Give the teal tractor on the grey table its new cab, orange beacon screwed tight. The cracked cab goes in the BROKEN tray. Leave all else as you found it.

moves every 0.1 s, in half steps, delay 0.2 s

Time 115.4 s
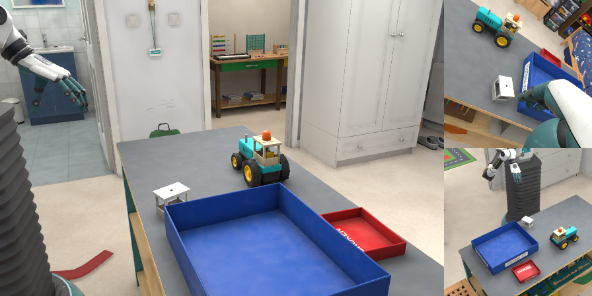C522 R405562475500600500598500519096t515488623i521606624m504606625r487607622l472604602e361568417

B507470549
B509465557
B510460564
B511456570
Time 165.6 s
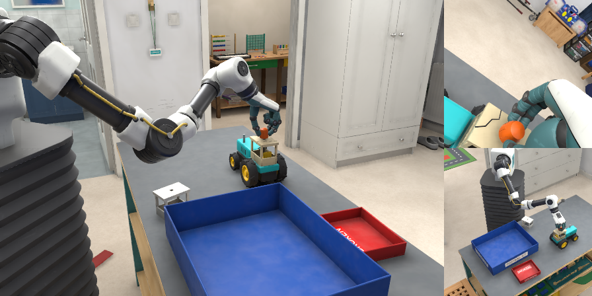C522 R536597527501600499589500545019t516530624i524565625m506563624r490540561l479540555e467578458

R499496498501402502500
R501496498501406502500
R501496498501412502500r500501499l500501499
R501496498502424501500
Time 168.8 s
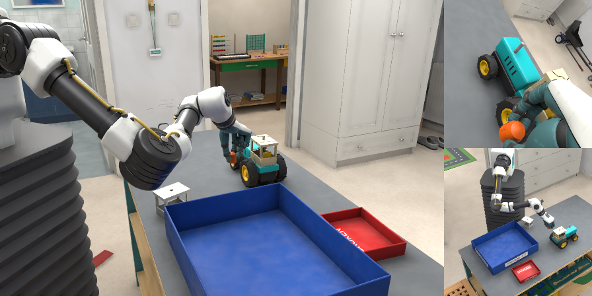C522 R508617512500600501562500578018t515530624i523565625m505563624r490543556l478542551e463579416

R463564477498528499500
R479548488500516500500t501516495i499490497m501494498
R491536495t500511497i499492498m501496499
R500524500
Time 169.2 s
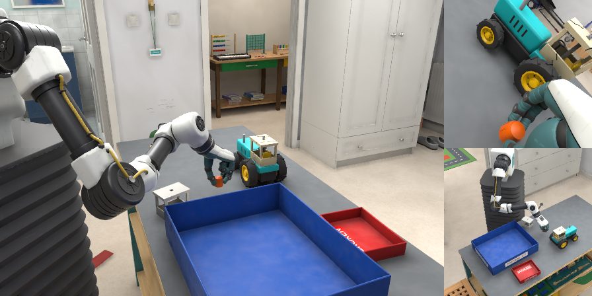C522 R500630506500600500579500561018t515530624i523565625m505563624r490543556l478542551e449590417

R499516502
R499506502
hold
R498500499t502514496m500494498
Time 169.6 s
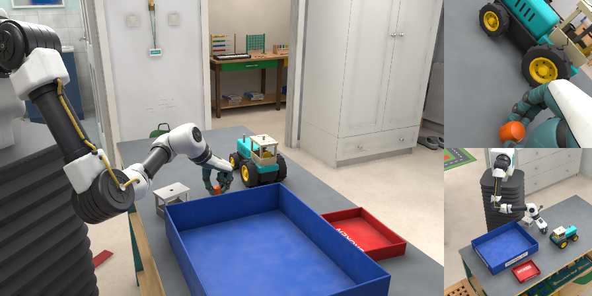C522 R499637505500600500581500559019t515530624i524565625m506563625r490543556l478542551e444593418

Rt502512497m500495499
Rt502510497i499494498m500496498
R498498499t500504499i500497499m500498499
R498494499t500499500i500501500m500501500
Rt500497500i500503500m500503500
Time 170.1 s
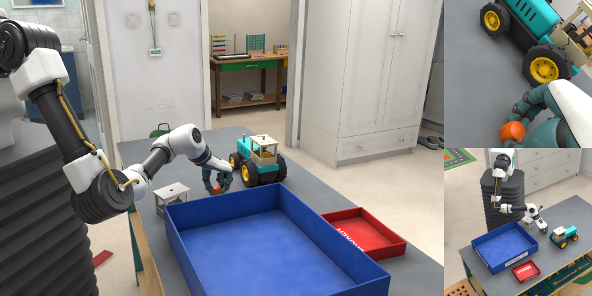C522 R499637505500600500581500559019t515529624i524565625m506563625r490543556l478542551e444593418

R499494502t500496500i500505500m500505500
R499486502t500486500i500514500m500516500r500499504l501498502
R499470502t500475500i500525500m500526500l500499503
R501448502t500476500i499523500m500524500r500498507l501498506
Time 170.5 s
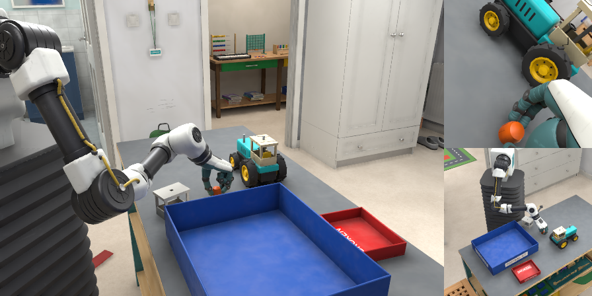C522 R499636505500600500581500559031t515524624i524571625m506570625r490543556l478542551e445593418

R505428505502502501500t500484500m500515500l500499504
R516410511508506502500r500500504
R527404516511508505500i500501500r500500502l500500502
R536400521514508508500r500500502
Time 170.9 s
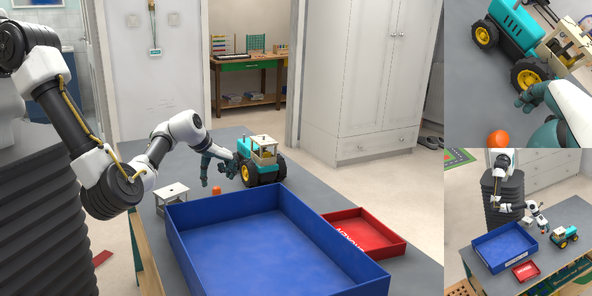C522 R500625506499600502581499558077t515501624i523593625m506593625r490541563l478540557e450589416

R538400521514508508500
R536408521514510508500r500500502l501500501
R532412519512510508500
R542426522514508508500
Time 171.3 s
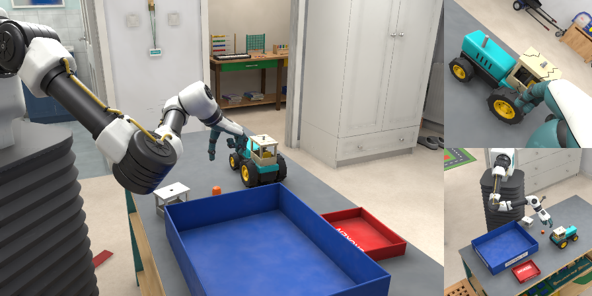C522 R508605510495599512585498553079t515500624i523594625m506594625r490541565l478540558e468572413

R565446527516510509500l500499501
R587466529518512509500r500499500
R596482527522514510500
R593494524522514510500
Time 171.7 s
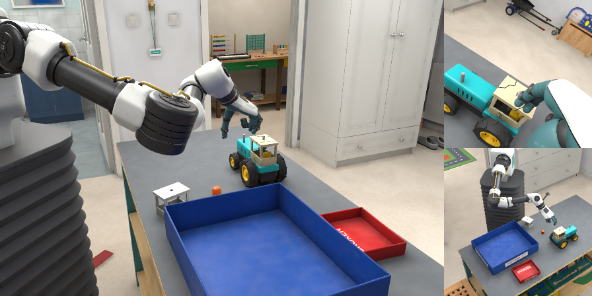C522 R521591516489596524589499545079t515500624i523594625m506594625r490541566l479539559e480555416

R579504520522514510500
R555512518517510507500
R525518513510506503500
R504518509
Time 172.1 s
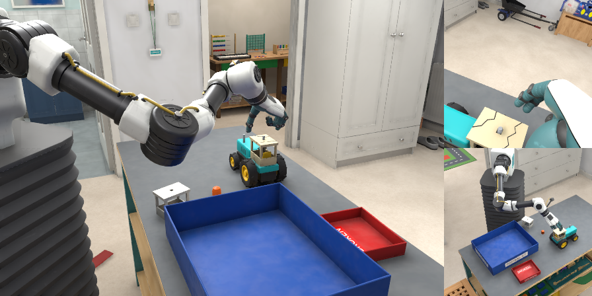C522 R538591521484591539593500537079t515500624i523594625m506594625r490540566l479539560e479563425

hold
hold
hold
R493508504
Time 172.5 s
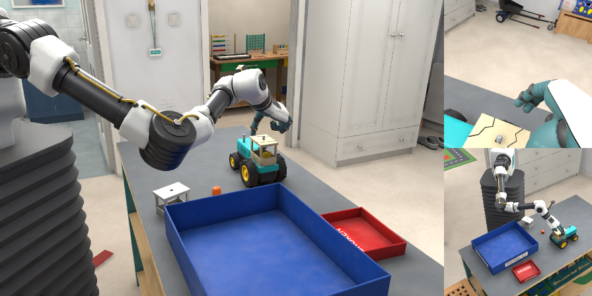C522 R539594523484590541593500536079t515500624i523594625m506594625r490540566l479539560e477566428

R489520509
R488530513
R490532514
R492528512
R493522510
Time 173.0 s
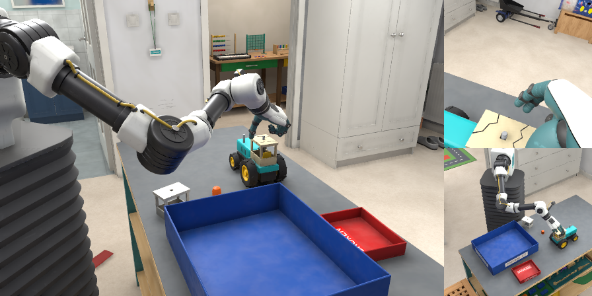C522 R537599525484590541593500536079t515500624i523594625m506594625r490540566l479539560e474572431

R496510507
hold
hold
hold
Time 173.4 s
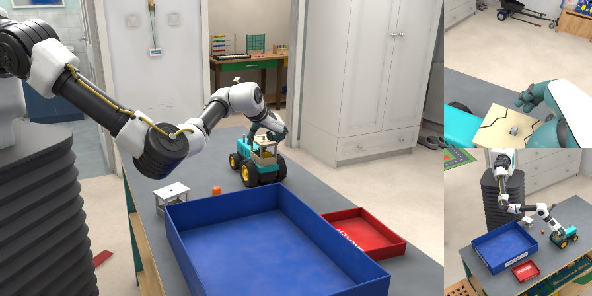C522 R537604527484590541593500536079t515500624i523594625m506594625r490540566l479539560e472575434

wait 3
R498496499
hold
hold
R499494498t500513500i500488500m500488500
hold
Rt500512500i500489500m500488500
Rt500502500i500499500m500499500
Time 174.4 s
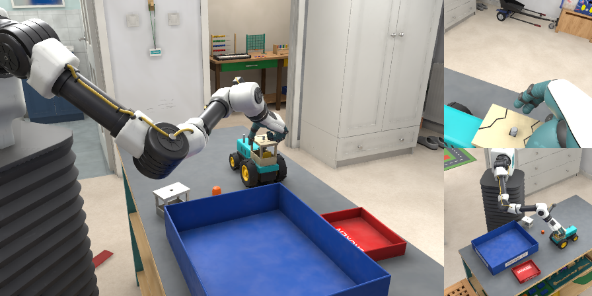C522 R537603526484590541593500536061t515509624i523585626m506585625r490540566l479539560e472574434

Rt501507500i500498500m500498500r500501498l500501499
Rt501514499i500495500m500495499r500500497l501500497
Rt501517498i499493499m500493498
Rr500500497l501501497
Rt501518498i499490499m500490498r500500497l501501497
